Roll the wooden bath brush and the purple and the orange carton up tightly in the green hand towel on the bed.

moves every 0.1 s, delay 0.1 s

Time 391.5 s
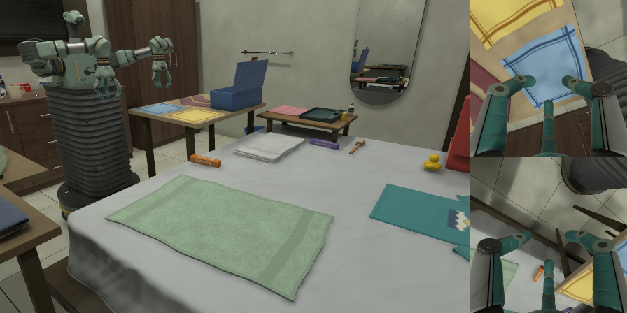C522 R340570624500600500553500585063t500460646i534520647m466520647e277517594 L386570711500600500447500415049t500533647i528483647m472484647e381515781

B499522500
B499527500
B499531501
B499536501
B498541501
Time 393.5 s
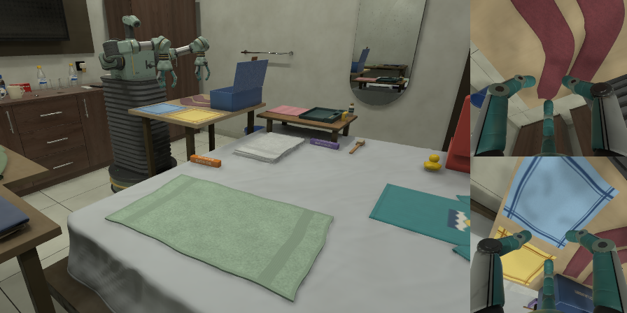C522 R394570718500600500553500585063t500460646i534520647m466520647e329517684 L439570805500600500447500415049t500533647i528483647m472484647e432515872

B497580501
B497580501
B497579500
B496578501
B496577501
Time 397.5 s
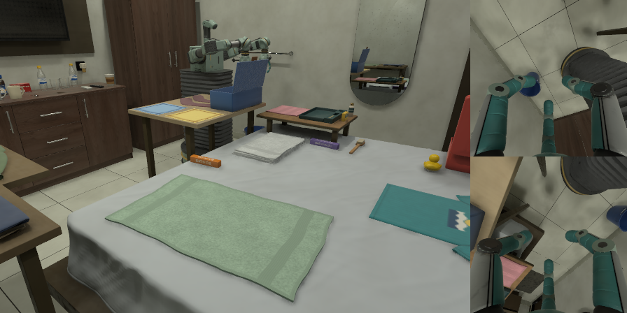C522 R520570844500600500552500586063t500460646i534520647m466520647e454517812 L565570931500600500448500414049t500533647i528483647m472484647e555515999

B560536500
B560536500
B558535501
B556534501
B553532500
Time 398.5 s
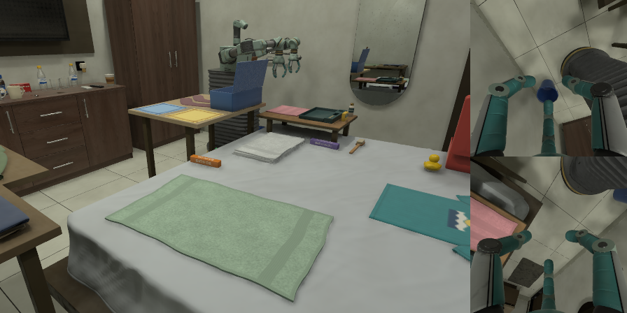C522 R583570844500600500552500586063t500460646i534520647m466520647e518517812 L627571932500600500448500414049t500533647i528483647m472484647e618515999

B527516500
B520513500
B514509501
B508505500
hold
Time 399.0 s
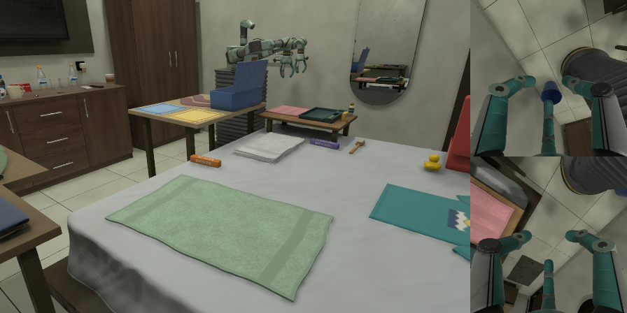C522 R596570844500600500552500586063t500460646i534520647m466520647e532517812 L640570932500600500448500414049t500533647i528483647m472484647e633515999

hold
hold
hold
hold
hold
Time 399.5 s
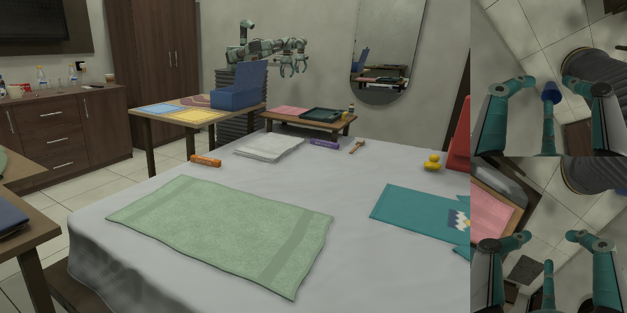C522 R596570844500600500552500586063t500460646i534520647m466520647e533517812 L640570931500600500448500414049t500533647i528483647m472484647e634515999

B501502498
B504504495
B507508491
B510512488
B512515484
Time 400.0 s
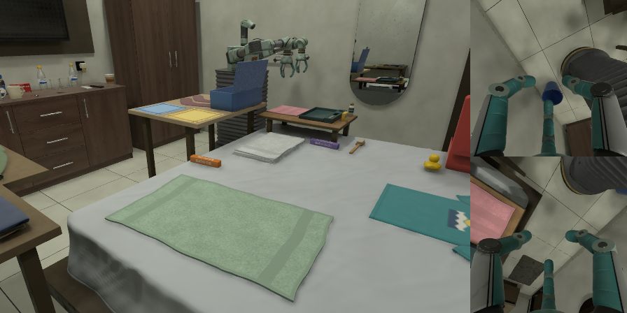C522 R596570843500600500553500585063t500460646i534520647m466520647e534517812 L642570930500600500447500415049t500533647i528483647m472484647e636515999

B516518480
B519522476
B521525472
L500499501 B524528469
B527531466
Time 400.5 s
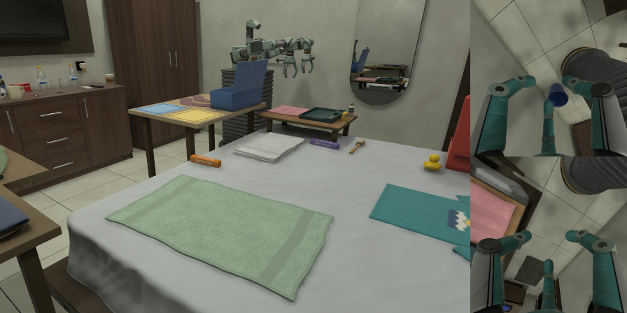C522 R602570841500600500560500580063t500460646i534520647m466520647e536517815 L654570924500600500440500420049t500533647i528483647m472484647e652515995

B530534462
B532536459
B535539456
B537542454
B539544450
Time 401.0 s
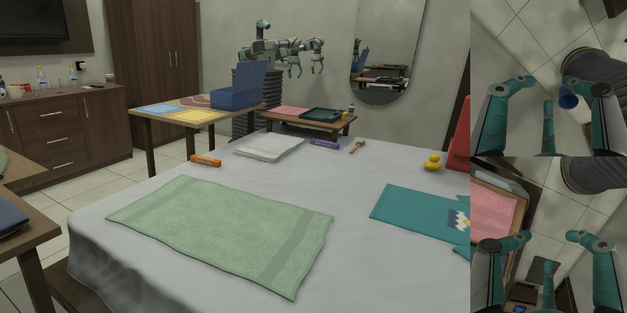C522 R610570835500600500570500571063t500460646i534520647m466520647e541517819 L673570910500600500430500429049t500533647i528483647m472484647e680515982

B541546448
B544548445
B546550443
B548552441
B549554439
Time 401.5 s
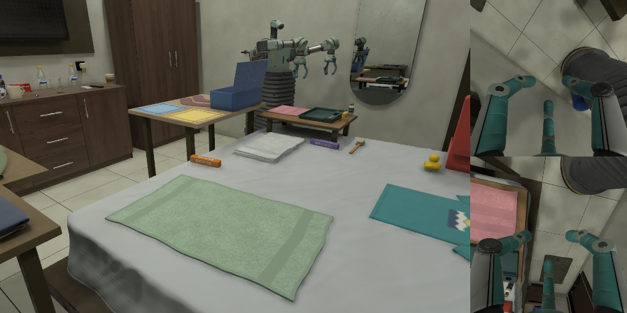C522 R619570827500600500582500557063t500460646i534520647m466520647e548517823 L695570888500600500418500443049t500533647i528483647m472484647e715515958

B551555437
B552556436
B553558435
B554559433
B555559432
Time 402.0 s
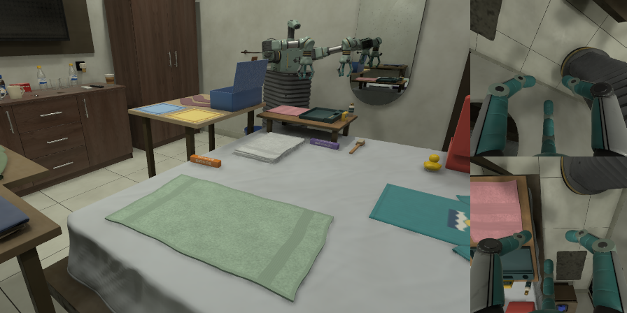C522 R628570814500600500593500537063t500460646i534520647m466520647e558517826 L716570858500600500407500463049t500533647i528483647m472484647e750515922

B556559431
B556560431
B556561431
B556561431
B556560431
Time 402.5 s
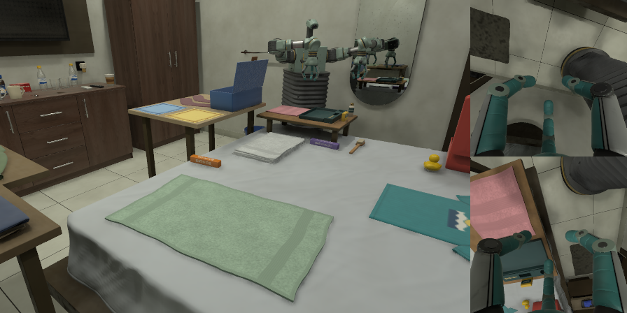C522 R634570799500600500599500514063t500460646i534520647m466520647e569517827 L730570820500600500401500486049t500533647i528483647m472484647e778515874

B556560431
B555560432
B555559432
B554558433
B553557434
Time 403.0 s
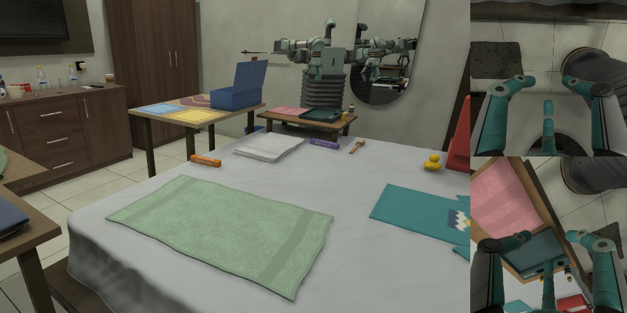C522 R637570782500600500600500490063t500460646i534520647m466520647e580517825 L735570781500600500400500510049t500533647i528483647m472484647e794515822

B552556436
B551555438
B549553439
B547552441
B545550443
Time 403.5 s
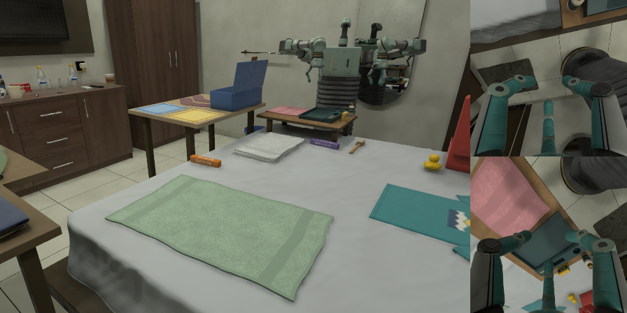C522 R635570767500600500595500469063t500460646i534520647m466520647e589517821 L731570744500600500405500531049t500533647i528483647m472484647e797515770

B543548446
B541545448
B539543451
B537541454
B534539457
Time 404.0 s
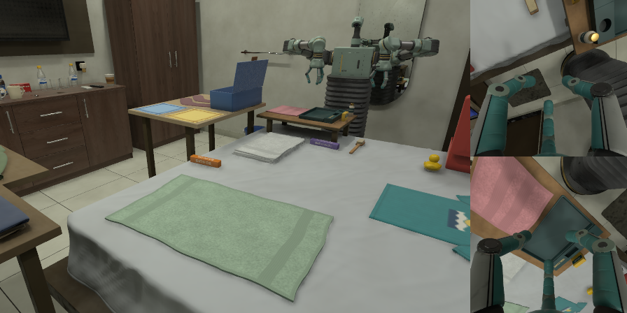C522 R631570755500600500588500452063t500460646i534520647m466520647e596517817 L721570715500600500412500548049t500533647i528483647m472484647e791515728

B532536460
B529533463
B527531466
B523528470
B521524473
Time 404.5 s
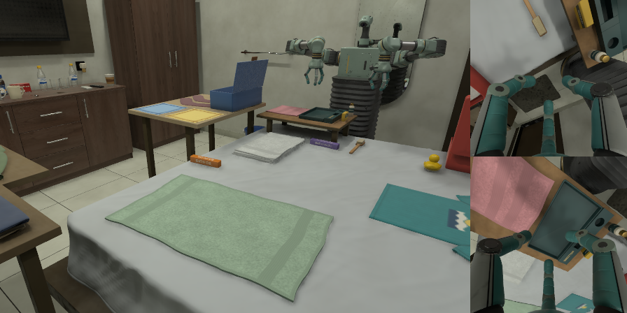C522 R628570747500600500581500441063t500460646i534520647m466520647e601517813 L711570695500600500419500559049t500533647i528483647m472484647e782515698

B518520477
B515518480
B512515484
B509511488
B506507492
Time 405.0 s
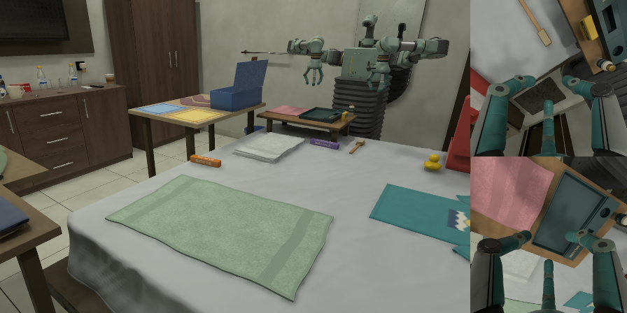C522 R625570743500600500576500435063t500460646i534520647m466520647e603517810 L704570685500600500424500565049t500533647i528483647m472484647e775515681

B503504496
hold
hold
hold
hold
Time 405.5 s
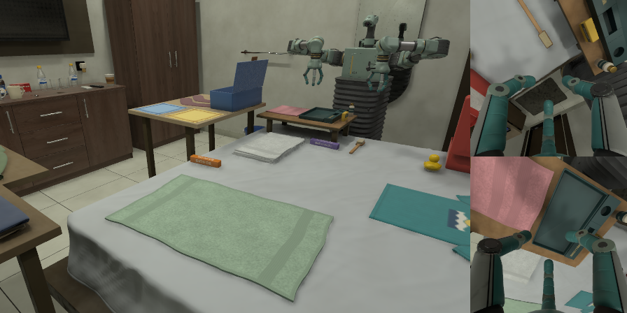C522 R625570742500600500576500434063t500460646i534520647m466520647e604517809 L704570684500600500424500566049t500533647i528483647m472484647e774515678

L499501499
L490513491500499500500
L480527481500497500500
L471539472500496500500
L467545468500495500500
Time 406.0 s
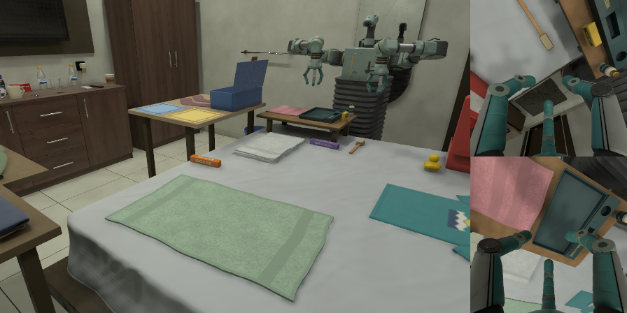C522 R625570742500600500576500434063t500460646i534520647m466520647e604517809 L700574681500600500424500564049t500533647i528483647m472483647e772517677

L466548467499495500500
L467550468499496501500
L470553470499496501500
L473556473499497501500
L477560478
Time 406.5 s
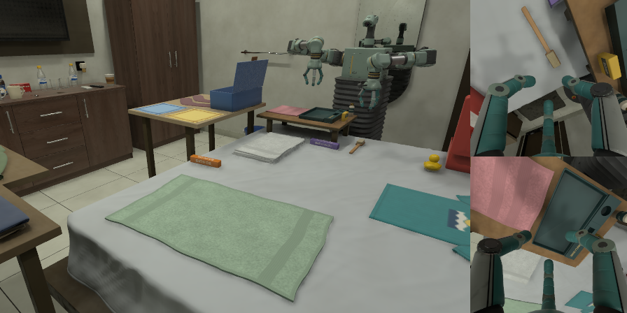C522 R625570742500600500576500435063t500460646i534520647m466520647e604517809 L688593668500600501420500560049t500533647i528483647m472483647e759527676

L480562482
L484565486
L487566489
L489567491
L491564492
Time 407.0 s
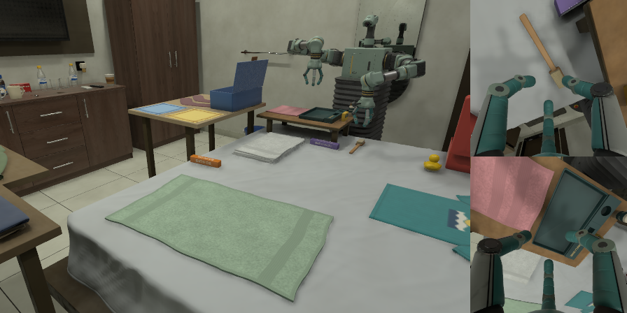C522 R625570742500600500576500435063t500460646i534520647m466520647e604517809 L681617662500600501419500559049t500533647i528483647m472483647e749541678

L494547495
L497528497
hold
hold
hold
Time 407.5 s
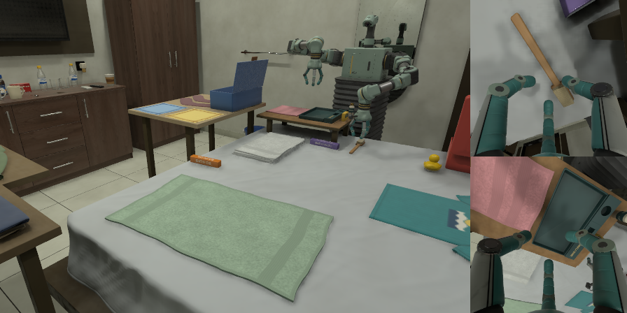C522 R624570742500600500576500435063t500460646i534520647m466520647e604517809 L678632660500600500419500559049t500533647i528483647m472483647e743552680

L501499501500499500500
hold
hold
L500512501
L499526501
L499537501
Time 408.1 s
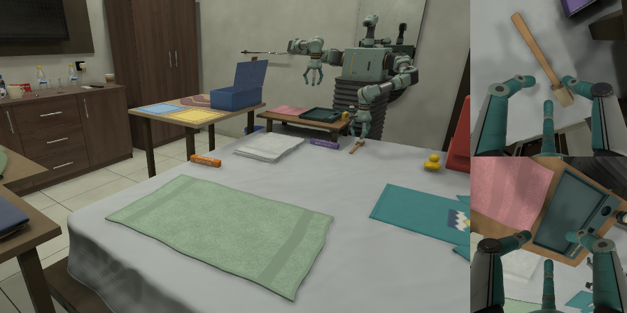C522 R624570742500600500576500434063t500460646i534520647m466520647e604517809 L678633660500600500419500558049t500533647i528483647m472483647e743552680

L499539501
L500536501
L501530501
L501520501
hold
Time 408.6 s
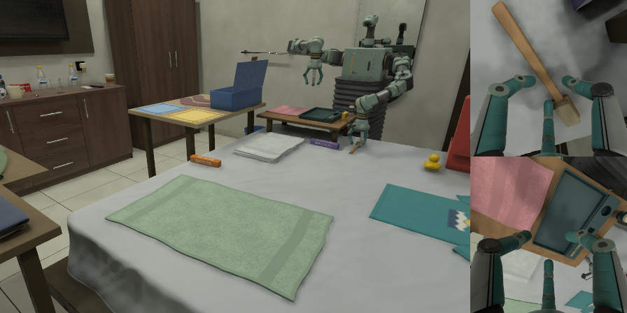C522 R624570742500600500576500434063t500460646i534520647m466520647e604517809 L678647660500600501419500558049t500533647i528483647m472483647e739561684

Lm499500500
Lt500491500i493505500m508505500
Lt500488500i490506500m510506500
Lt500488500i490506500
Lt500489500i489506500m511506500
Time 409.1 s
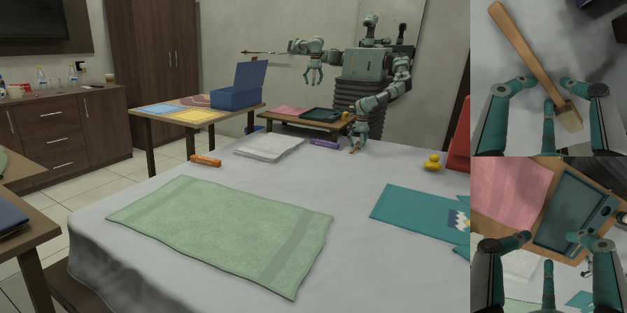C522 R625570742500600500576500434063t500460646i534520647m466520647e604517809 L678648659500600500419500558039t500526647i524486647m475486647e738563684

Lt500495500i496503500m505503500
Lt500500499i500501500m505503500
Lt500493497i492505496m508505496
Lt500480490i477514486m522514486
Lt500469482i466520473m533520474
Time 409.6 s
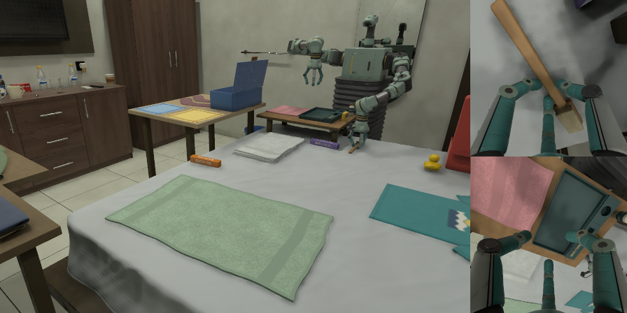C522 R625570742500600500576500434063t500460646i534520647m466520647e604517809 L678648660500600500419500558025t500521647i517490647m483489647e738563684

Lt500465477i468523470m532522471
Lt500465477i477523477m523522478
Lt500467479i474521474m525521475
Lt500468480i475521475m525521476
Lm524520476
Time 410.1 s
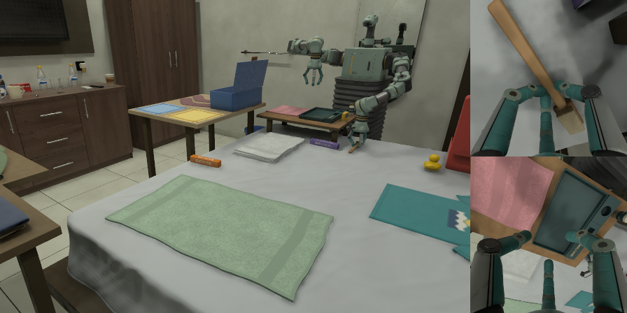C522 R624570742500600500576500434063t500460646i534520647m466520647e604517809 L677649660499600501419499558011t500518646i505491642m494490642e738563684

Lt500469481i476521476m524520477
R496499511500498500500 L503492500i476520477m523520478
R487500530500494500500 L503474500i477520477
R478501549500491500500 L503455500
R472501563500489500500 L502439502t500470482i477520478m522519479
R469501569500488500500 L504433505
